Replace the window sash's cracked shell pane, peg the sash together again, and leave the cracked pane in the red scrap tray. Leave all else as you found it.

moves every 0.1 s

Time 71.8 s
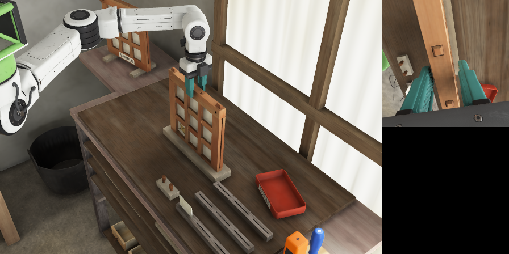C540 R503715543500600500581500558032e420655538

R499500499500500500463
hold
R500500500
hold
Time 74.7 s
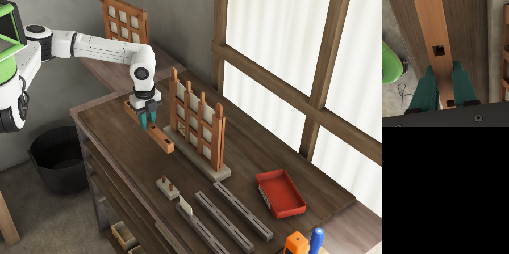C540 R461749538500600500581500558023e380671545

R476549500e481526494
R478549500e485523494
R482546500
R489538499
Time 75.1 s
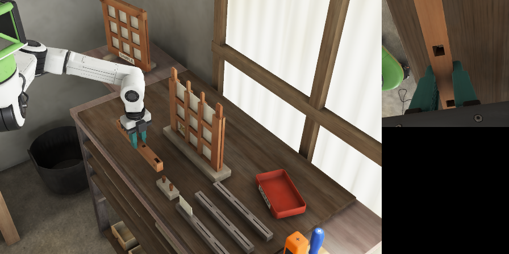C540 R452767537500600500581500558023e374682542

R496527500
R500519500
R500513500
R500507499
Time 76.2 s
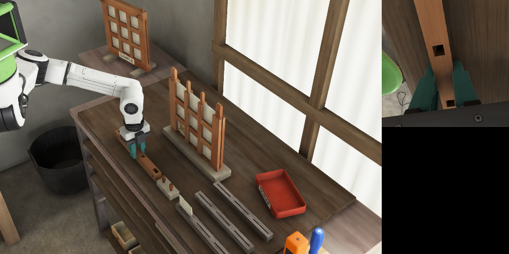C540 R451779537500600500581500558029e374688540

hold
hold
hold
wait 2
R500490500
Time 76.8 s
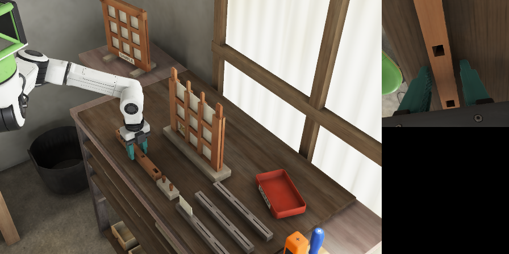C540 R451779537500600500581500558041e374688540

R500479500
R502467501e497480505
R505459502e499475506
R512452505e506471507
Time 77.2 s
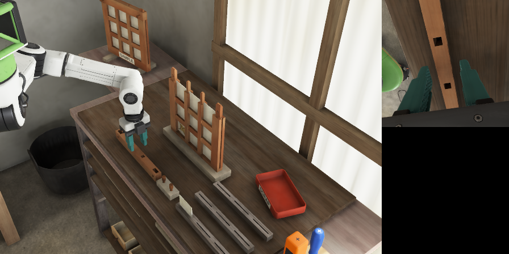C540 R451767538500600500581500558041e373681542

R519450507e512471507
R523449508e516472506
R522449508e517475504
R522449508e518474503
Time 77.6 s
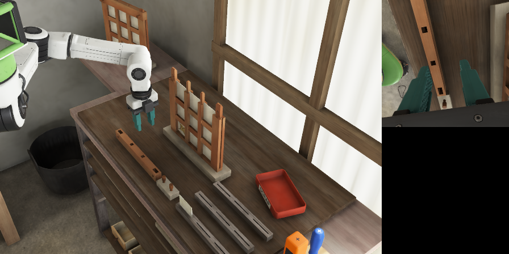C540 R460746541500600500581500558041e379670545

R523450509e518473503
R523450509e519474502
R523449508e518475500
R524450510e520474499
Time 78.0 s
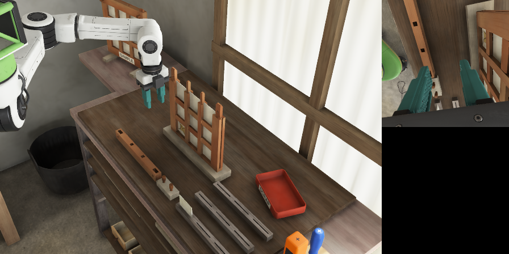C540 R468727545500600500581500558041e387658545

R526458512e525477497
R531468518
R536480522
R535495523
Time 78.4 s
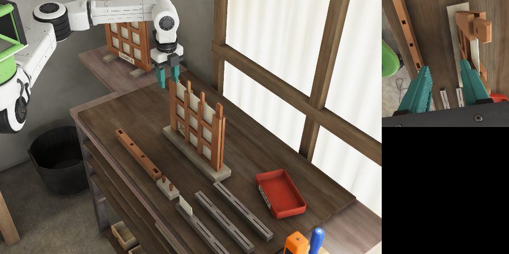C540 R482711552500600499581500558041e400652544

R530507520
R519517514
R510522507e511511498
R503523503e504510500
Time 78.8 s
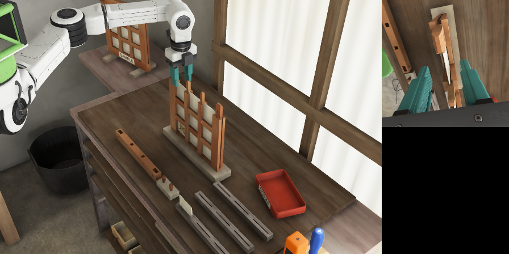C540 R491715558500600499581501558041e410656542

R501519501e499507500
R500512500e498504500
Re498502500
hold
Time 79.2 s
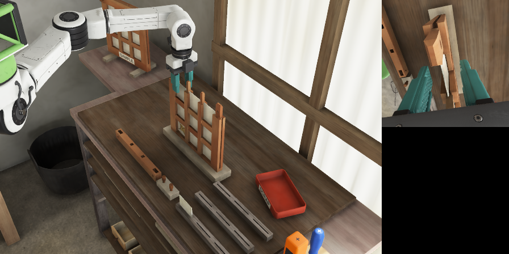C540 R492721558500600500581500558041e411658542

hold
hold
hold
R500499500500500500496
hold
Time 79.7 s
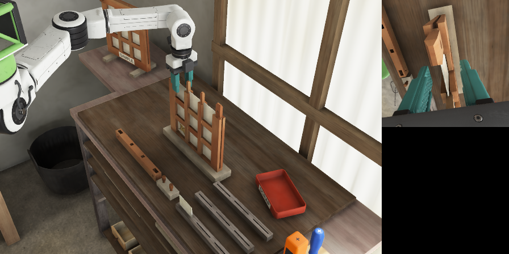C540 R491721558500600500581500558041e411658542

hold
R500500499500500500496
hold
R499500500500500500496
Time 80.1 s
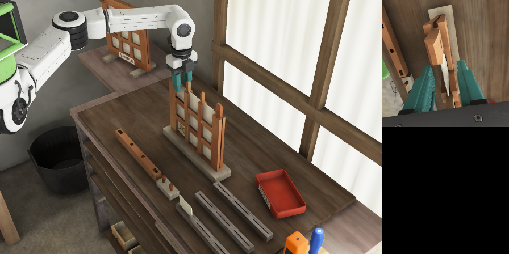C540 R492721558500600500581500558030e411658542

hold
R500499500500500500496
hold
R500499500500500500496
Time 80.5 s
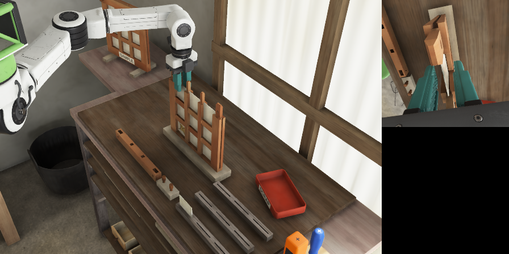C540 R491721558500600500581500558022e411658542

hold
R500500500500500500496
hold
R500500499500500500496
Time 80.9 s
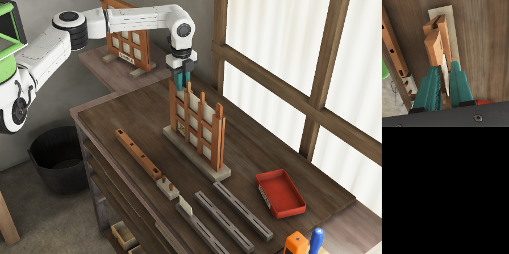C540 R491721558500600500581500558014e411658542

hold
R500499500500500500497
hold
R500500500500500500497
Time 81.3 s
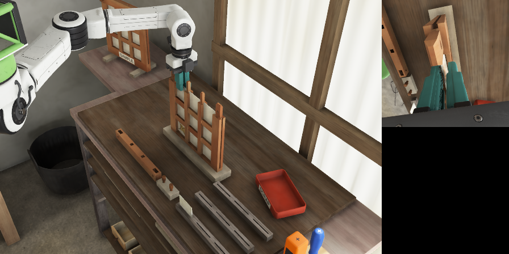C540 R491721558500600500581500558006e411658542

hold
R500500499500500500497
hold
hold
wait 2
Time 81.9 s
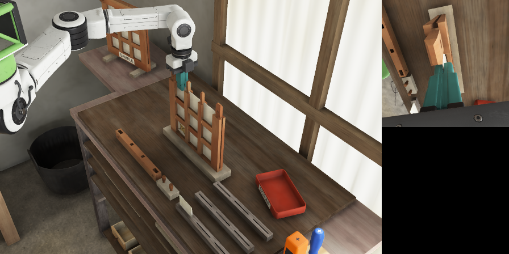C540 R491721558500600500581500558001e411658542

R500489500
R500478500
R499464500
R499456500
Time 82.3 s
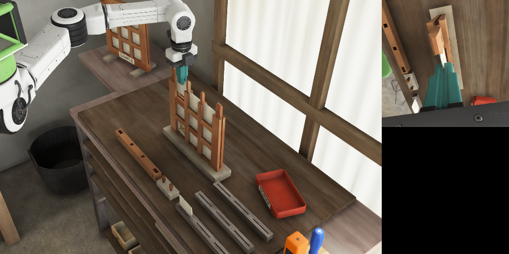C540 R491713558500600500581500558001e411654542

R498452499e499472497
R495457496
R486468490
R478482482
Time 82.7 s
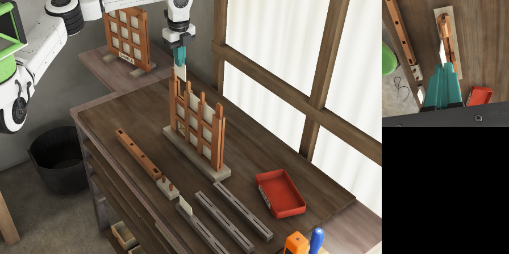C540 R489696556500600500581500558001e408644541

R480494473
R487503465e483498503
R498512456e496501501
R505518451e505505500
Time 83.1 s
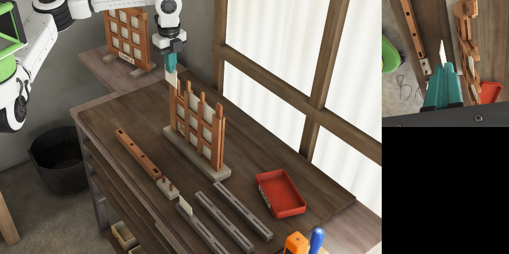C540 R483696543500600500581500558001e401643542

R511524450e514510499
R514527452e520513498
R516531455e523515497
R518534459
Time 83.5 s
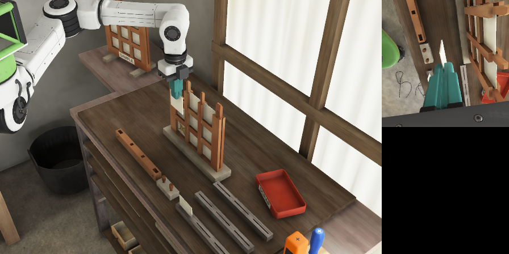C540 R489707523500600500581500558001e408648542

R519537461
R520538462
R520538463e530520490
R520537463
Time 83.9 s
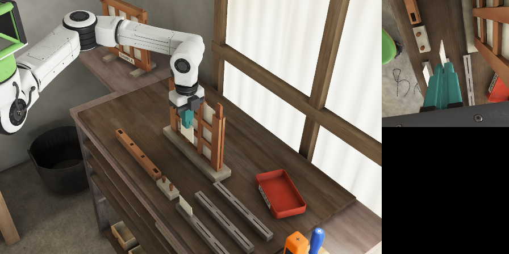C540 R497723507500600500581500558001e421657538

R520537463
R520538463
R519538463e531522481
R519539464e531519479
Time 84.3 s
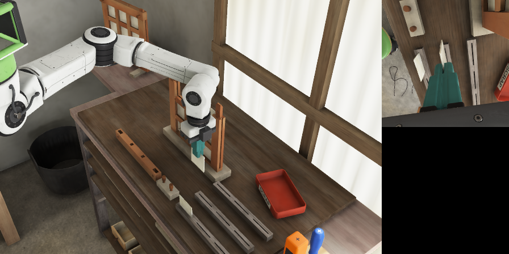C540 R504738493500600500581501558001e435667531

R515542471
R511545479
R505537490
R501526496
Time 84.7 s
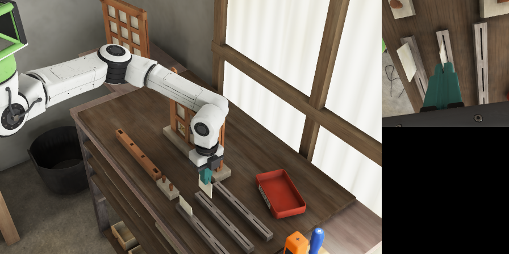C540 R510757482499600500581501558001e443677524

R500513500
hold
hold
hold
R500503500
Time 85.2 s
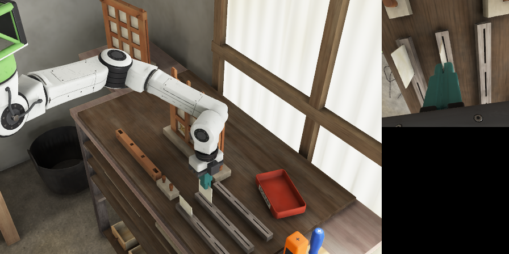C540 R510761482500600500581500558001e443679524

R501507500
R501510500
R500510500
R500511500
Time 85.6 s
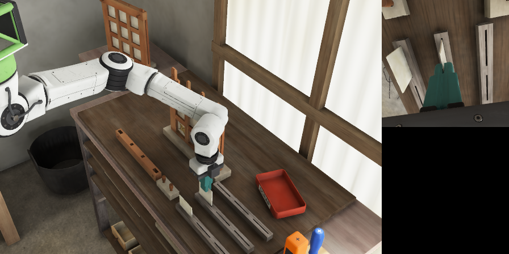C540 R510764482500600500581500558001e443681523

R500510500e501502498
R500509500
R500508500
R500505500
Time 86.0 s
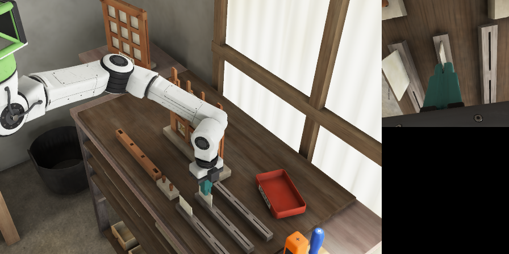C540 R510768482500600500581500558001e443683522

hold
hold
hold
R500500500500500500515
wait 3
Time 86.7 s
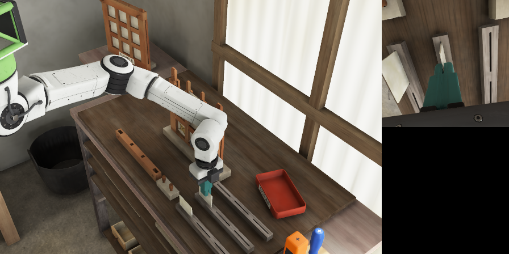C540 R510769482500600500581500558003e443683522

hold
hold
hold
hold
R500490499500500500520
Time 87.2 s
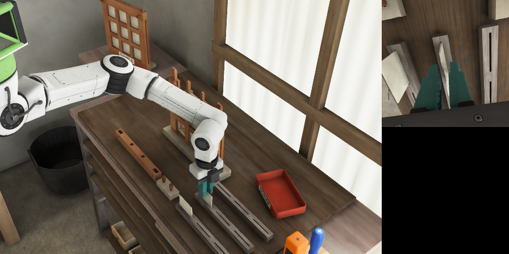C540 R510769482500600500581500558015e443683522

R500480500501500499500
R498473505502500497500
R495473510504500495500
R491478518507500491500e482479518
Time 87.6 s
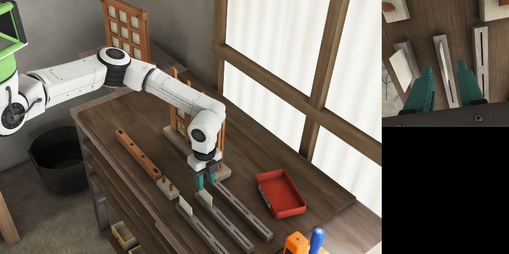C540 R509759484504600503581495558035e441677525

R489485524509500487500e476477521
R487489529510500485500
R487489529511500485500
R487489529511500484500
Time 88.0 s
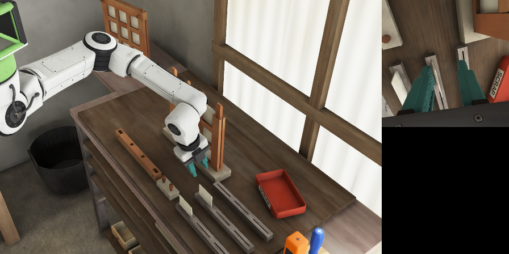C540 R505754494521597515579474556035e430669534

R487489528511500484500
R487488529511500485500
R487488528512500485500
R486488529512500485500
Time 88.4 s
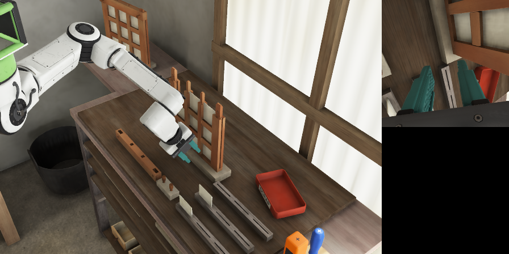C540 R499749507545584531568445549035e417666540

R486488529511500484500e468499509
R487487529511500484500e466501509
R486487528511500484500e465505507
R487487528511500485500
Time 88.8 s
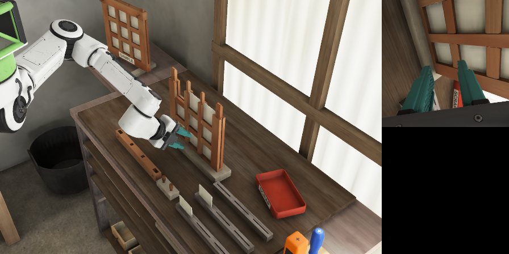C540 R493744519562565543553424538035e403666544

R487488528511500485500
R488489529512500484500
R487491529512499484500
R488491530511499484500e465518498
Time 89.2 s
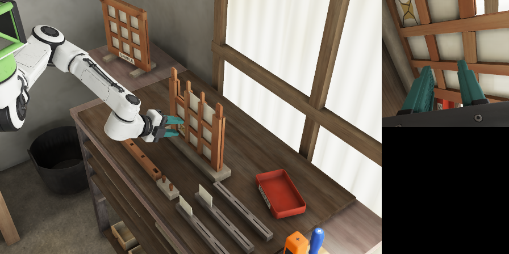C540 R488740531574543552535409525035e387672545

R489492530511500484500
R490493530512500484500
R491494530512500484500
R494495530511500485500
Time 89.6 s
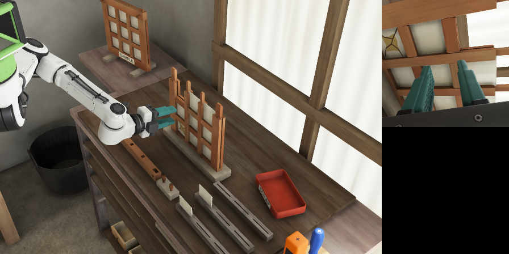C540 R484737544580516557513401509035e373681542

R499496530509500487500e486519493
R508497526506500492500
R516498520503500496500
R518498515
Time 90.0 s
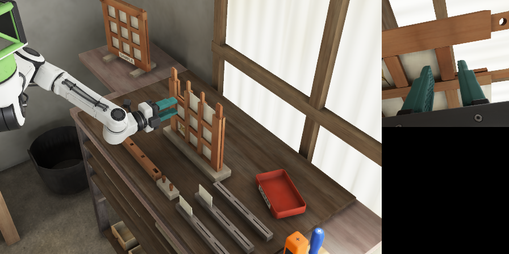C540 R487736555581500558500400500035e371686540

R516499511
R510499507
hold
hold
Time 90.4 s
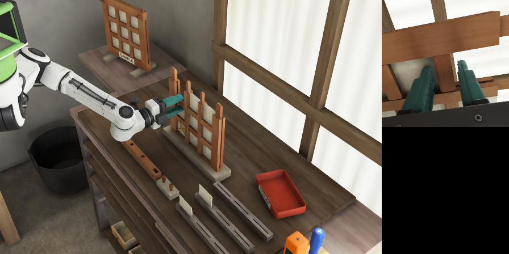C540 R491736558581500558500400500035e375687541

hold
R500500500500500500481
hold
hold
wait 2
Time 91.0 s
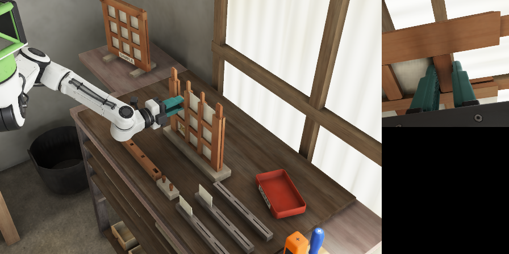C540 R491736558581500558500400500021e375687541

hold
hold
hold
Re494506498
Re483521491
